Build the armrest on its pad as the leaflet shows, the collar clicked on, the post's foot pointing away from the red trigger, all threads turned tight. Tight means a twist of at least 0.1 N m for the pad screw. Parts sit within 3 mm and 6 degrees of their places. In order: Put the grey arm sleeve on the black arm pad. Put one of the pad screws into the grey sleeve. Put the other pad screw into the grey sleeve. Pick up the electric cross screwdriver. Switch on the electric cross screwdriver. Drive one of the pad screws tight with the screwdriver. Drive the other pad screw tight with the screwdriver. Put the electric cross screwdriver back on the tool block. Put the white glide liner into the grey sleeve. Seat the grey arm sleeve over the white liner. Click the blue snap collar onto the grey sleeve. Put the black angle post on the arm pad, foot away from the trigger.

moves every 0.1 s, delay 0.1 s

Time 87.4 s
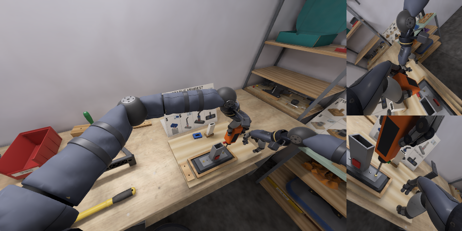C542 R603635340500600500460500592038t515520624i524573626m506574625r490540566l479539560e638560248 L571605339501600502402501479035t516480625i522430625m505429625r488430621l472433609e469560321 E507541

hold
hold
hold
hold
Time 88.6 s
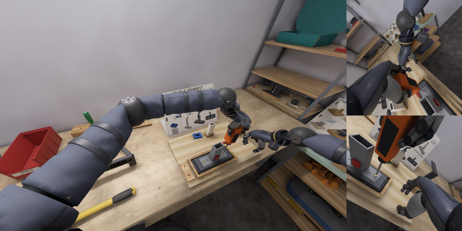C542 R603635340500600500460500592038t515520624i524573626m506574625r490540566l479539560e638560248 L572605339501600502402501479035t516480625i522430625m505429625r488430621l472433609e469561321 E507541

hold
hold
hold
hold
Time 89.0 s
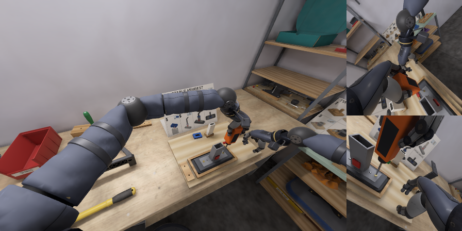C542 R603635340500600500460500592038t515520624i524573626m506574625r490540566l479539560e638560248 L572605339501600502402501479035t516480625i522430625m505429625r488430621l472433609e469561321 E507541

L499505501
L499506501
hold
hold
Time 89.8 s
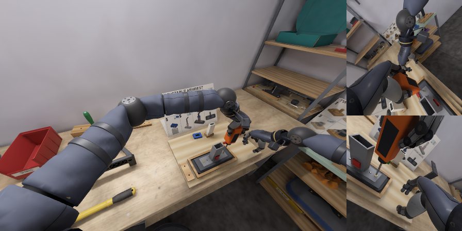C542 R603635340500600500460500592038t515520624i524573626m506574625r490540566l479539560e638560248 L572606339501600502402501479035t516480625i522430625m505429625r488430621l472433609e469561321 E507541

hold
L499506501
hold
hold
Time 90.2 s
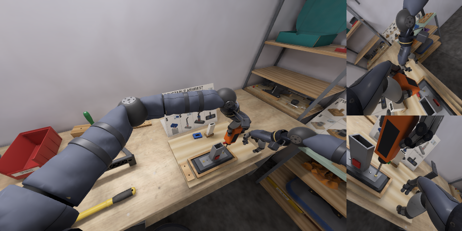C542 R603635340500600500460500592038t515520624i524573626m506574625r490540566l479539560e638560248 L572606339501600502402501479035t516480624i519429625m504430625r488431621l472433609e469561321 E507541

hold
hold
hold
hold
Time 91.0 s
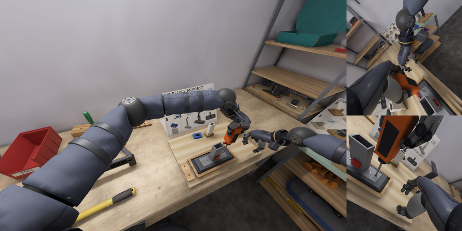C542 R603635340500600500460500592038t515520624i524573626m506574625r490540566l479539560e638560248 L572606339501600502402501479035t516480624i519429625m504430625r488431621l472433609e469561321 E507541

L499506501
hold
hold
Lt500456482
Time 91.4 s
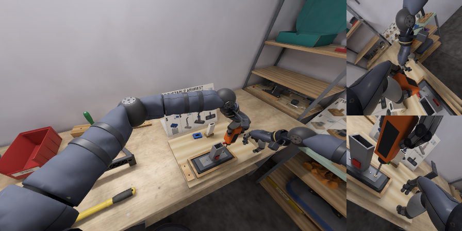C542 R603634340500600500460500592038t515520624i524573626m506574625r490540566l479539560e638560248 L572606339501600502402501479035t516480624i519429625m504430625r488431621l472433609e469561321 E507541

hold
hold
hold
hold
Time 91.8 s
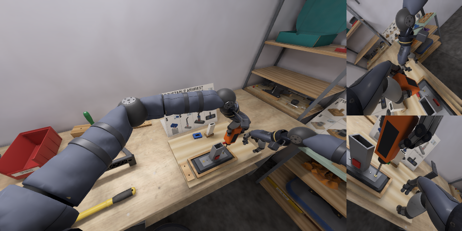C542 R603635340500600500460500592038t515520624i524573626m506574625r490540566l479539560e638560248 L571606339501600502402501479035t515480624i519429625m504429625r488430621l472433609e469561321 E507541

hold
hold
hold
hold
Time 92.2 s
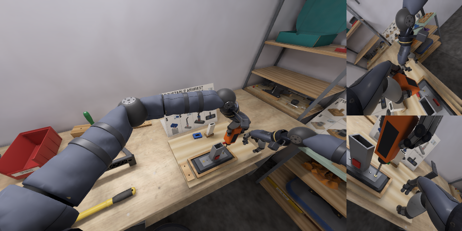C542 R603635340500600500460500592038t515520624i524573626m506574625r490540566l479539560e638560248 L571606339501600502402501479035t515480624i519429625m504429625r488430621l472433609e469561321 E507541

L500505500
hold
hold
L499505501
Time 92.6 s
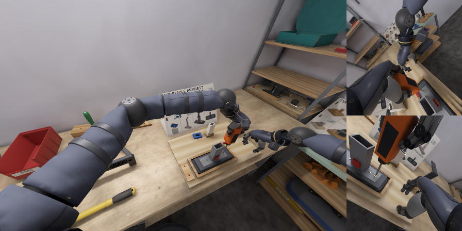C542 R603635340500600500460500592038t515520624i524573626m506574625r490540566l479539560e638560248 L572607339501600502402501479035t515480624i519429625m504429625r488430621l472433609e469561321 E507541

hold
hold
hold
hold
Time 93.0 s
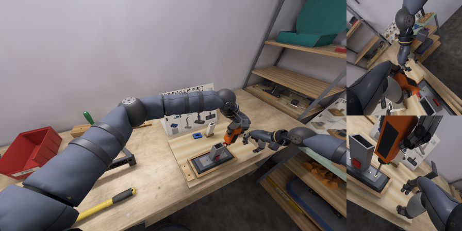C542 R603635340500600500460500592038t515520624i524573626m506574625r490540566l479539560e638560248 L572607339501600502402501479035t515480624i519429625m504429625r488430621l472433609e469561321 E507541

hold
hold
L499505500t498457482i502527491
hold
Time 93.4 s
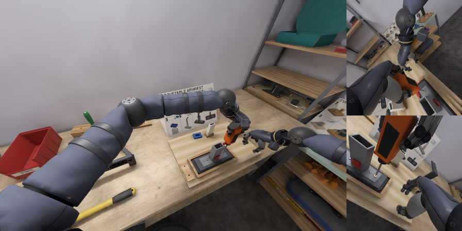C542 R603635340500600500460500592038t515520624i524573626m506574625r490540566l479539560e638560248 L571607339501600502402501478035t517479624i518428625m504430625r488432621l472433609e469561321 E507541

hold
hold
Lt491458482
hold
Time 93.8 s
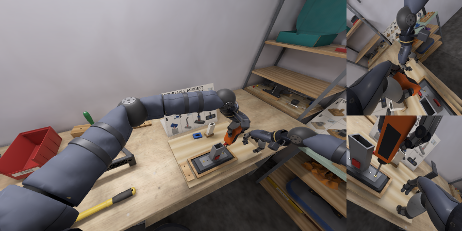C542 R603635340500600500460500592038t515520624i524573626m506574625r490540566l479539560e638560248 L571607339501600502403501476034t524478624i519427625m504431625r488435621l472433609e468561321 E507541

Lt487458482i501530490
hold
hold
L500502499
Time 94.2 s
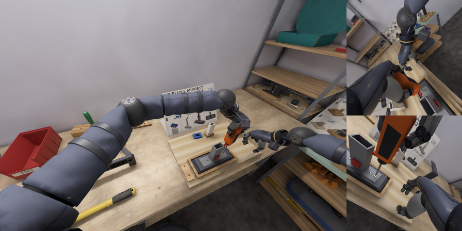C542 R603635340500600500460500592038t515520624i524573626m506574625r490540566l479539560e638560248 L571607339501600502403502476034t523478624i518427625m504431625r488435621l472433609e468561321 E507541

L500499499500501501500
L500499499500495501500
L500499499500487500500e500489501
L500498499500483500500
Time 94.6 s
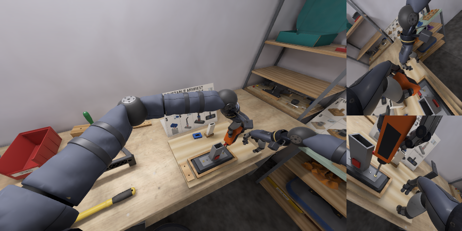C542 R603635340500600500460500592038t515520624i524573626m506574625r490540566l479539560e638560248 L571606339500600501405501469034t520478624i519427625m504430625r488433621l472433609e469560321 E507541

L500498500500483500500t490458481i501528490
L500498500500483500500
L500497500500483500500t495457482i501526491r500506498
L500496500501484501500
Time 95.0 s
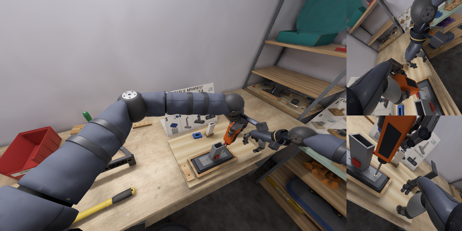C542 R603634340500600500460500592038t515520624i524573626m506574625r490540566l479539560e638560247 L572606339500600501417501444035t509480624i520430625m504429625r488428622l472433609e470556320 E507541

L500495499501485501500t502457483i500522493r500508498
L499495499500486500500
L499495499500487500500t508456483i498519493m500513496r500509498
L500494499500491501500t510457484i498519494r500509498
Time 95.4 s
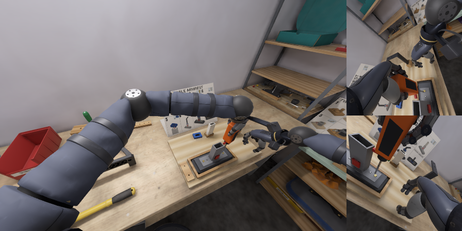C542 R603634340500600500460500592038t515520624i524573626m506574625r490540566l479539560e638560248 L572605339500600502434501425034t503480623i522433625m505428625r488425622l472433609e474553319 E507541

L500494500500495501500t512457484
L500496500500497500500
Lt512456483i499521493
hold
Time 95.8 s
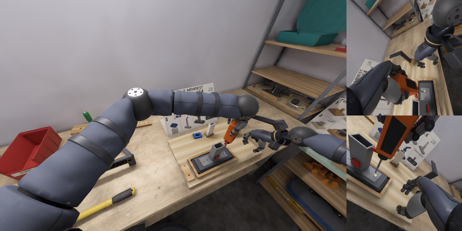C542 R603634340500600500460500592038t515520624i524573626m506574625r490540566l479539560e638560248 L572603339499600502439501421035t506480624i521431625m505428625r488426621l472433609e475552318 E507541

hold
L499491500t510456482
L499483500
L498472500e499483499
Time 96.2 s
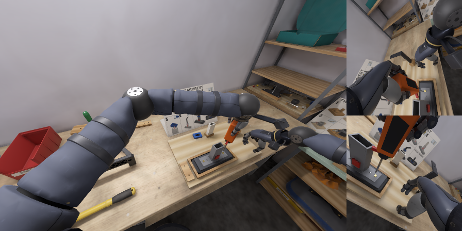C542 R603634340500600500460500592038t515520624i524573626m506574625r490540566l479539560e638560247 L572601339499600502439501421035t511480624i521430625m505429625r488428621l472433609e475551318 E507541

L497464499500499500500t508456483i500524492e499479498
L495459499e497478498
L491458499e495477498
L485457500500499500500e489475499
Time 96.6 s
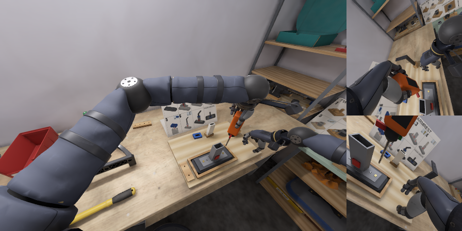C542 R603635340500600500460500592038t515520624i524573626m506574625r490540566l479539560e638560248 L570586339499600502439501421035t514480624i523430626m505429625r488429621l472433609e474544318 E507541

L478459499500497500500e482469498
L467468499500496500500t507456482r500506499e472471500
L457478499500496501500e462481503
L449489499499495501500e455490505
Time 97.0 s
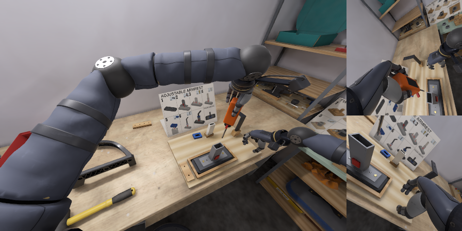C542 R603635340500600500460500592038t515520624i524573626m506574625r490540566l479539560e638560248 L559571339499600502443501418035t515480624i523430626m505429625r488429621l472433609e466532317 E507541

L446497499499494500500
L445500499500495500500
L445501498500495501500
L446501498499494501500
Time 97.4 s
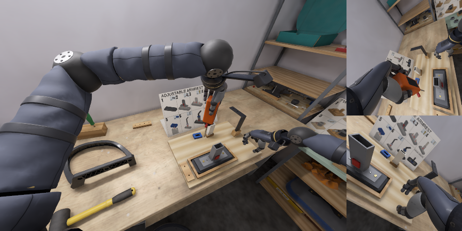C542 R603635340500600500460500592038t515520624i524573626m506574625r490540566l479539560e638560248 L535569338499600502449501414035t516480624i523430626m505429625r488430621l472433609e445530319 E507541

L446501498499494501500
L446501499499494501500
L445501499500494500500
L445501500500494500500
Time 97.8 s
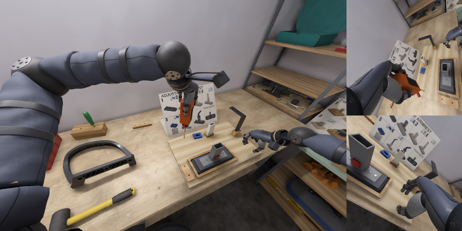C542 R603635340500600500460500592038t515520624i524573626m506574625r490540566l479539560e638560248 L512570337499600501458501409035t516480624i523430626m505429625r488430621l472433609e424532317 E507541

L446501501499495501500
L446501502499495501500
L446500503500494501500
L446500504500494501500e458509471
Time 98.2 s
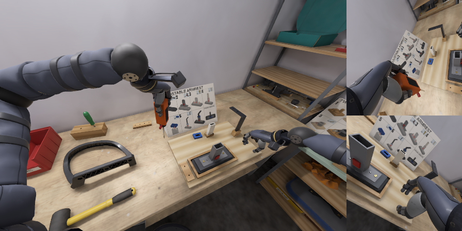C542 R603635340500600500460500592038t515520624i524573626m506574625r490540566l479539560e638560248 L485571338498600501467501406035t516480624i523430626m505430625r488430621l472433609e398538305 E507541

L447500505500494500500e460510468
L447500507500494500500e464512467
L447501508499495501500e468513467
L447500509499495501500i497525491r500505499e472513467
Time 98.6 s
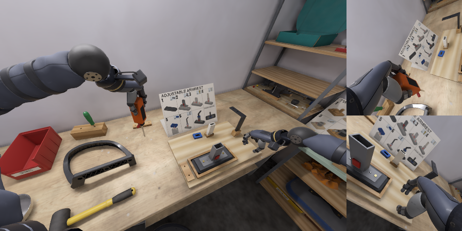C542 R603635340500600500460500592038t515520624i524573626m506574625r490540566l479539560e638560248 L464571340498600501474501403035t517480624i523430626m505430625r488430621l472433609e385542294 E507541

L448500510500494500500e475511466
L448500512500494500500
L448500513500494501500
L449500514500494501500
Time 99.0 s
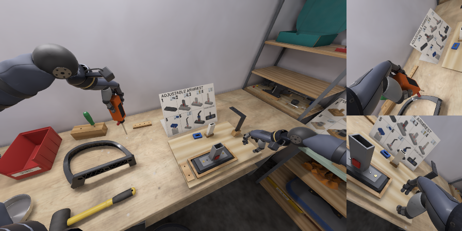C542 R603635340500600500460500592038t515520624i524573626m506574625r490540566l479539560e638560248 L438572346498600500484500401035t518480624i521429626m505430625r487431621l472433609e372549276 E507541

L449500515501494501500t502456482r501505499
L449500516500494501500
L450500517500494500500
L450500518500494500500
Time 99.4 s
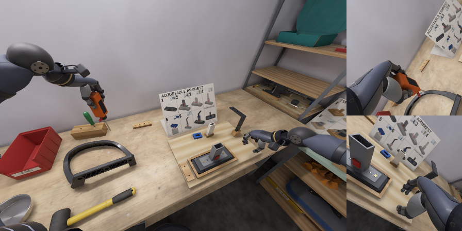C542 R603635340500600500460500592038t515520624i524573626m506574625r490540566l479539560e638560248 L415573353498600500493500400035t517480624i521429626m505430625r488431621l472433609e368552268 E507541

L450500519500494501500
L451499520501495501500
L452500521501495500500
L451500521500494500500
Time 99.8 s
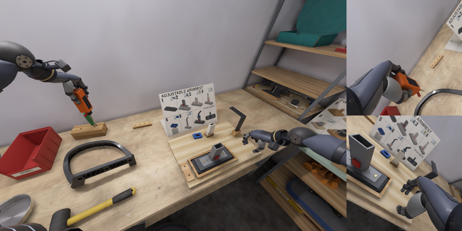C542 R603635340500600500460500592038t515520624i524573626m506574625r490540566l479539560e638560248 L395573360498600500500500400035t517480624i521429626m505430625r488431621l472433609e368553266 E507541

L451500521500494501500
L452500521501494501500t501456482e504496509
L452500521501494501500e506493514
L452500521500494501500
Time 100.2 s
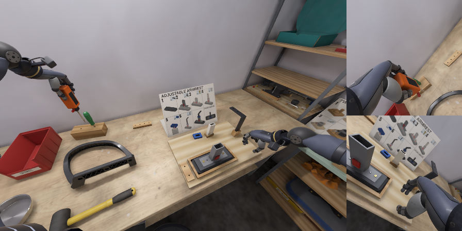C542 R603635340500600500460500592038t515520624i524573626m506574625r490540566l479539560e638560248 L373574369498600500509500400035t517480624i521429626m505430625r488431621l472433609e369553270 E507541

L454502520500495501500
L458510519501495500500
L463520517501495501500
L474530512
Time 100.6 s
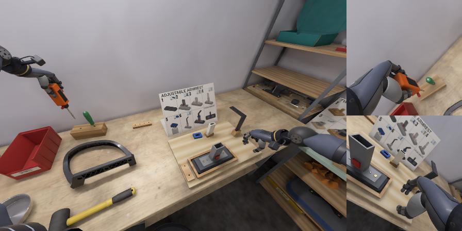C542 R603634340500600500460500592038t515520624i524573626m506574625r490540566l479539560e638560247 L353577378498600499517499401035t516480624i521429626m505430625r488431621l472433609e373550278 E507541

L485536508500498501500
L493535504
L498530502
L500521500501500500500
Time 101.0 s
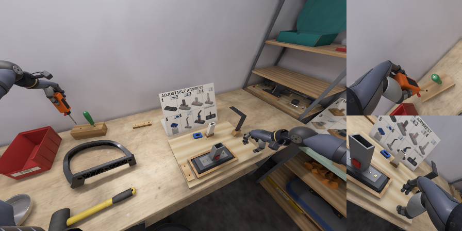C542 R603634340500600500460500592038t515520624i524573626m506574625r490540566l479539560e639560247 L346594381497600499519499402035t516480624i521429626m505430625r488431621l472433609e375555282 E507541

L501511499
L501504499t501456483
hold
hold
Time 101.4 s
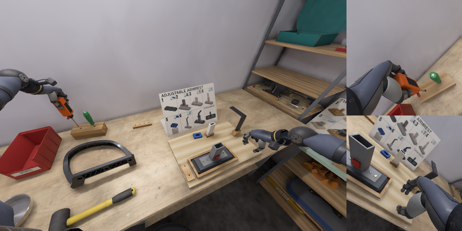C542 R603634340500600500460500592038t515520624i524573626m506574625r490540566l479539560e639560248 L346598381498600499519500402035t516480624i521429626m505430625r488431621l472433609e374556282 E507541

hold
hold
hold
L501498500
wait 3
L501501500
L502504501
